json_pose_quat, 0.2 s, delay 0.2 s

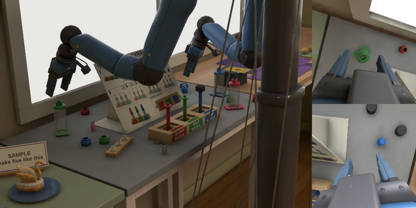R 450 -319 982, 32 11 -94, 29 -96 -1, 60. L 621 289 1034, 41 5 -91, 12 -99 0, 69. Base. Camera -728 1406 1554, 59 -74 -33, -79 -61 -3
{"right": {"position": [0.450, -0.319, 0.982], "rotation": [0.031, -0.975, -0.143, -0.170], "gripper": 0.060}, "left": {"position": [0.621, 0.289, 1.034], "rotation": [0.012, -0.976, -0.057, -0.209], "gripper": 0.069}, "base": [0.000, 0.000, 0.000]}

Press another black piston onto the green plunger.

{"right": {"position": [0.526, -0.398, 0.946], "rotation": [0.035, -0.967, -0.144, -0.205]}, "left": {"position": [0.621, 0.289, 1.033]}}
